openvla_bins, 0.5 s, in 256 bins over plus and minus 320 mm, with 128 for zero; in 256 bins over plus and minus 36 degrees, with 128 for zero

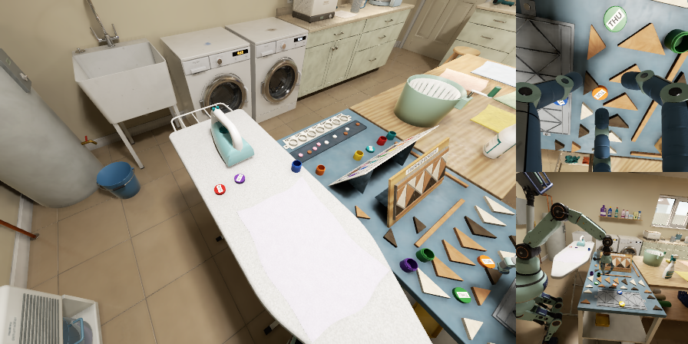R 641 247 479, 3 62 79, -23 -76 61, 49, tips 0 -33 147, 28 16 147, -28 16 147. Base. Camera 665, 0 -64 -77

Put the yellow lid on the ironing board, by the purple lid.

179 154 123 129 144 144 87 128 128 128 128 128 128 128 128 128 128 128 128
